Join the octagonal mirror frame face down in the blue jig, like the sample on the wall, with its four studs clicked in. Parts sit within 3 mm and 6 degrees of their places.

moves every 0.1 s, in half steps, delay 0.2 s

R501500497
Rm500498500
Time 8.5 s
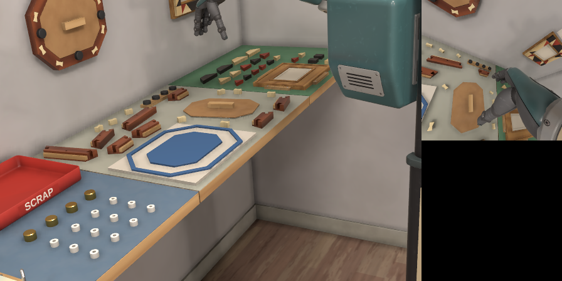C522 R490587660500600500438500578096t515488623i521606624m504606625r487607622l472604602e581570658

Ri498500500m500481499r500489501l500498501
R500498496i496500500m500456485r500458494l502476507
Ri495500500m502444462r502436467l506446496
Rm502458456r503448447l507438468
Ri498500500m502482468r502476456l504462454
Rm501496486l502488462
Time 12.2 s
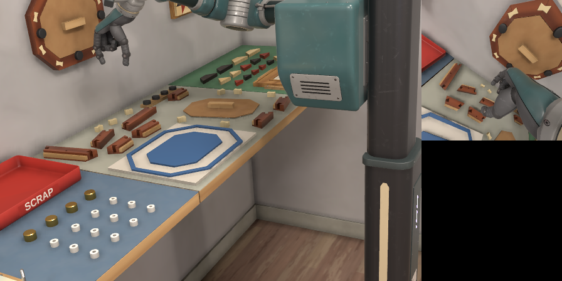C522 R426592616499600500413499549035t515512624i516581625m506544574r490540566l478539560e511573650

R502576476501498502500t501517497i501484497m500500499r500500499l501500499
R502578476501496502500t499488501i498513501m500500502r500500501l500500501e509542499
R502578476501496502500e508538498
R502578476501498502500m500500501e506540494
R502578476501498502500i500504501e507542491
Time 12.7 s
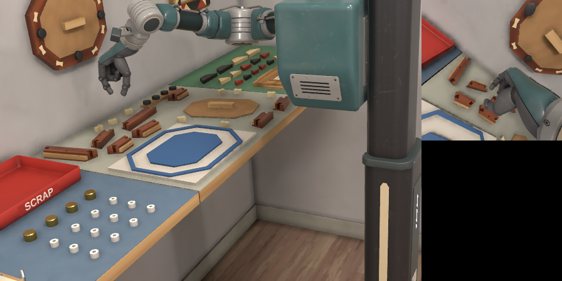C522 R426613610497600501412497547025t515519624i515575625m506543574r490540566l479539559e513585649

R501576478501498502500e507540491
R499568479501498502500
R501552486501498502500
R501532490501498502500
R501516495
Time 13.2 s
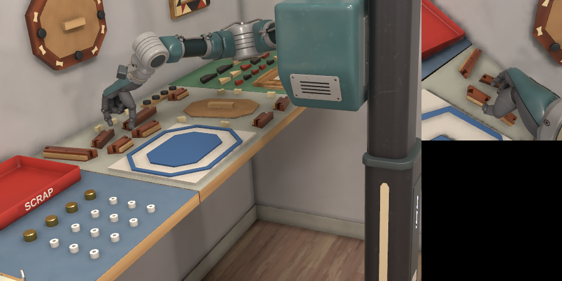C522 R426631606496600502411495545032t515514624i515579626m506543574r490540566l479539559e514594647

hold
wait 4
R501498495
hold
hold
hold
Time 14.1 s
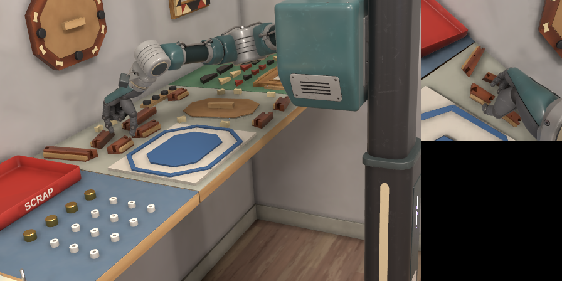C522 R427633605495600502411495545032t515514624i515579626m506543574r490540566l479539559e514596647

R499510494
R497522488
R497530488
R499532491
R500526496
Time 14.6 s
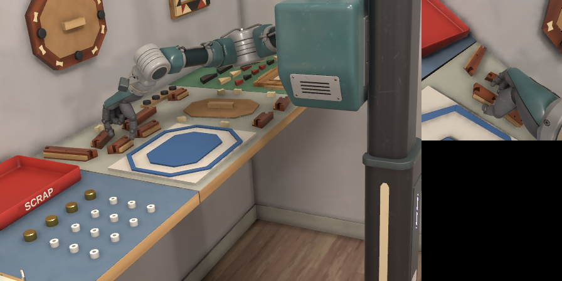C522 R426637603495600502411495545032t515514624i515579626m506543574r490540566l479539559e514598645

R500518496
R501514497
R501510497
R501506497
R501506497
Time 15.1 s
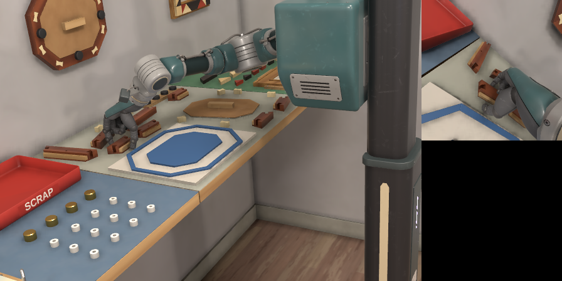C522 R426642603495600502411495545032t515514624i515579626m506543574r490540566l479539559e515600644

hold
hold
R501498497
R501492497t500500501e498490504
R501490497t500506501i500495500
Rt500506500
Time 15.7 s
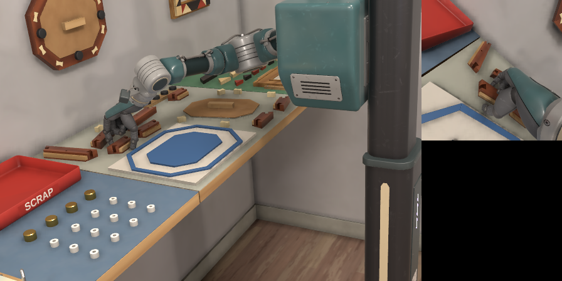C522 R426642603496600502411495545032t515514624i515579626m506543574r490540566l479539560e514600644

Rt500506500i500494500
Rt500505500i500494500
Rt500504500i500494500
Rt500504500i500493500
Rt500501499i500497499
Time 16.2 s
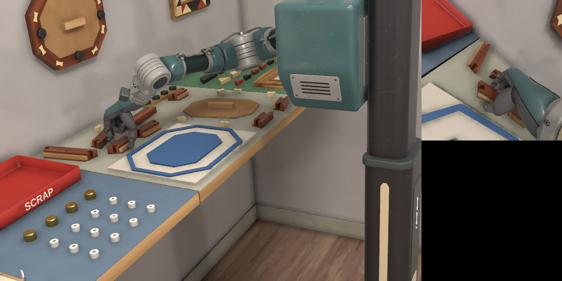C522 R426641603495600502411495545021t515522625i515572626m506543574r490540566l479539560e514599645

Rt500507498i500493498m500500499r500500499l500500499
Rt501513497i501488497m500500497r500500497l500500497
Rt501516496i502486496l501500497
Rt501515497m500500497r500500497
Rm500500497r500500497l501501498
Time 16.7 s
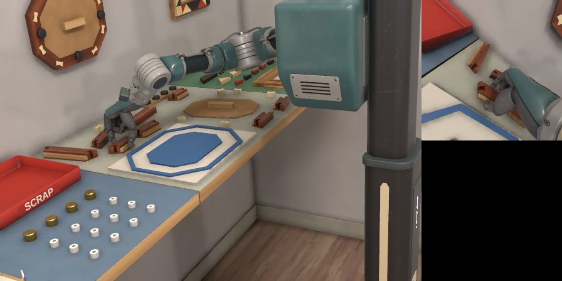C522 R426641603495600502411495545018t515523624i515569625m506543572r490540564l478539558e514599645

Rm500500497l501501498
Rm500500497r500500497l500500498
Rm500500497r500500497l500500498
hold
Rm500500497r500501497l500501498
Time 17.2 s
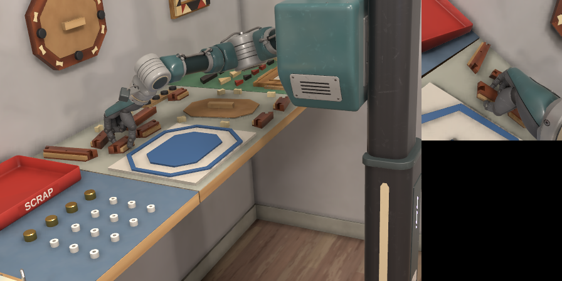C522 R426641603495600502411495545018t515523624i516569625m506544567r490540559l479540554e514599645

R501492497
R501480497
R502466496m500501498r500501499l500501499
R503454494500498500500
R509460481501486497500
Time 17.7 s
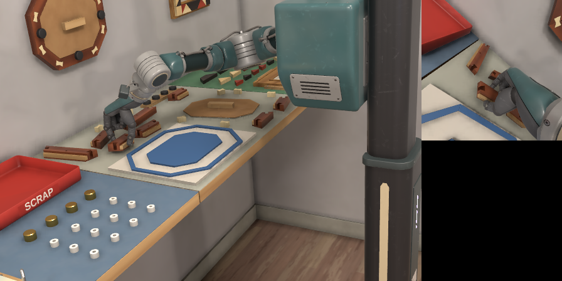C522 R426638603495600502411495545018t515523624i516569625m506544564r490541557l478541552e514598645

R520478460499472494500t502515497m500501499r499501499
R532492439497458490500
R541498420496444486500e500492504
R544502414498438485500e495490499
R542506415499440487500e490494492
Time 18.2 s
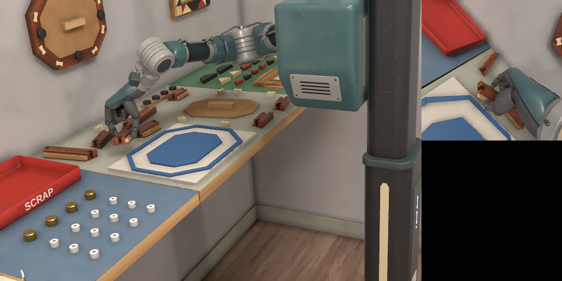C522 R434632588503600500401503510019t515523624i516569625m506545562r489542556l478542551e514595646

R536514428500450488500
R524516451499466491500
R514514473500482496500
hold
hold
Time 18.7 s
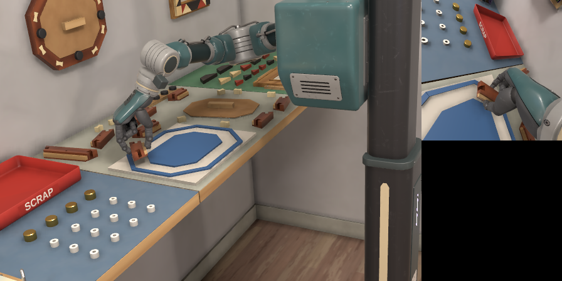C522 R440635575510599502403511477019t516523624i516569625m506545562r489542556l478542551e511595644

hold
R502502499501498502500
R504506500501496502500
R504510500501496502500
R502510499
R499508498
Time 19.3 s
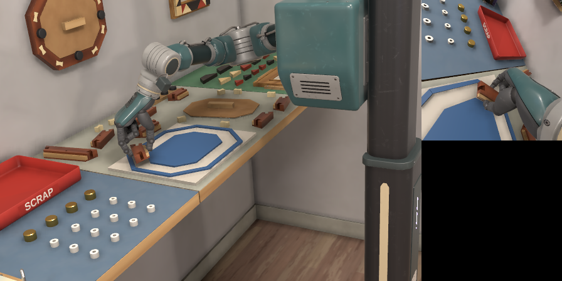C522 R441636575510599503404510475019t516523624i516569625m506545562r489542556l478542551e512595644

R498506497
R495502496
R495500496
R495500496499500503500
R498500497498500508500
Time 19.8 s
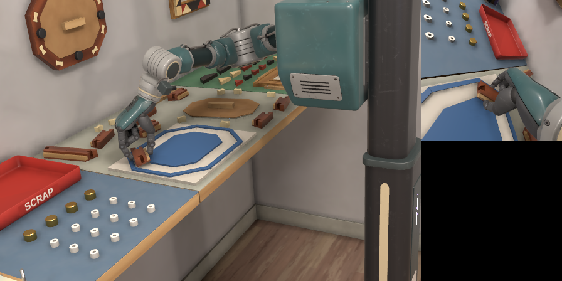C522 R440638575509600503404510474019t516523624i516569625m506545562r489542556l478542551e512596644

R501502497496500514500
R503504498496500516500
R506504499496500514500
R503502498498500508500
R502502496
